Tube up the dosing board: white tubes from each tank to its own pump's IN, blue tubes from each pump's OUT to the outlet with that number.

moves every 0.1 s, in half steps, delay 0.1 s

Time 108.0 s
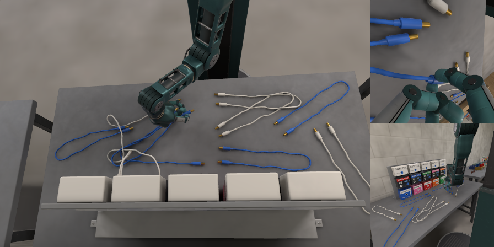C570 R466748345553580529570440539021t500529606i512507653m489507652e491704384

R499558504500496500500
R501546496498502500500
R503526495498504502500
hold
hold
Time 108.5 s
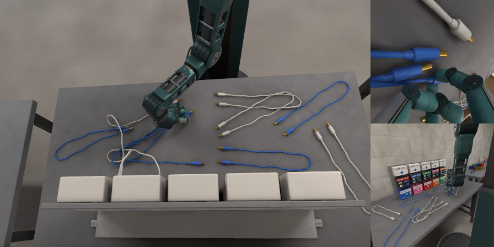C570 R466759346552580531569440540021t500529606i512507653m489507652e492704385

Ri498499497m502499497
Ri512507499m488507499
Ri512507498m488507498
Ri512507498m488507498
Ri504502501m496502501
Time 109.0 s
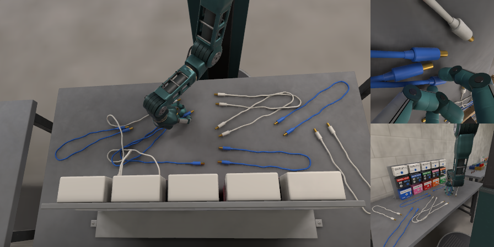C570 R466759346552580530569440540035t500529606i521512651m479512651e492704385

Ri499499502m501499502
Ri497498502m503498502
Ri497498501m503498501
hold
hold
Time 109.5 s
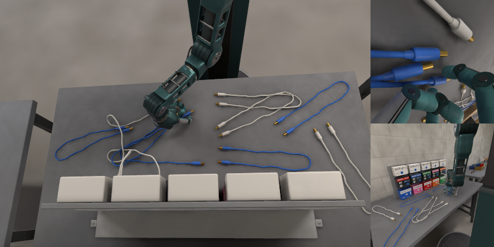C570 R466759346552580530569440540035t500529606i521512653m479512652e492704385

R498476500
R500448498
R502428477500506500500
R507422452500512498500
R512426422497520496500
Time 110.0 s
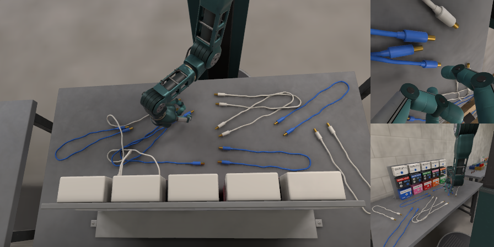C570 R466746341553580528571440537035t500529606i521512653m479512653e490703381

R514436404497526496500
R517450393499532496500
R518464389501534496500
R519478386501536496500
R520492388502536498500
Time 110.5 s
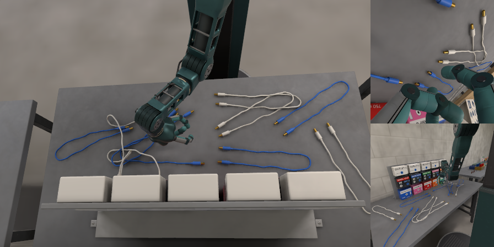C570 R470735317560579514576438520035t500529606i521512653m479512653e484697368

R517510405502532498500
R512524424502526500500
R509536449502518500500
R505542471500512500500
R502544487
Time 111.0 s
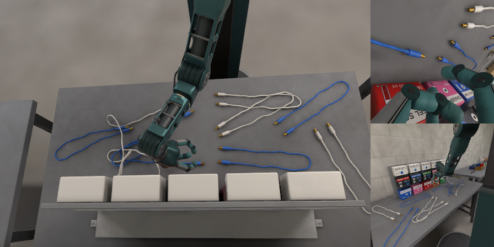C570 R474739297563578502578437501035t500529607i521512653m479512653e482690354

R500538498
R498522502
hold
hold
hold
R501518508500502498500
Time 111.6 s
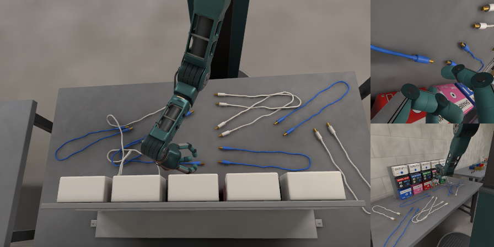C570 R474746296563578500578437500035t500529607i521512653m479512653e482689354

R502536512499504496500
R501544508500506498500
R499538494500504502500
R499536492
R499532494
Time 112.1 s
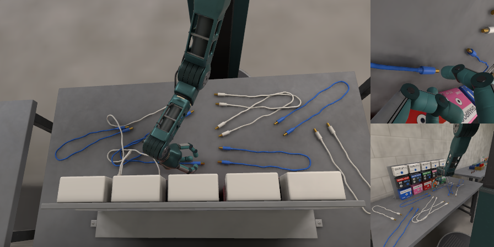C570 R474754296564577498577436497035t500529606i521512653m479512653e482689354

R500526500
R500518502
R500510502
hold
hold
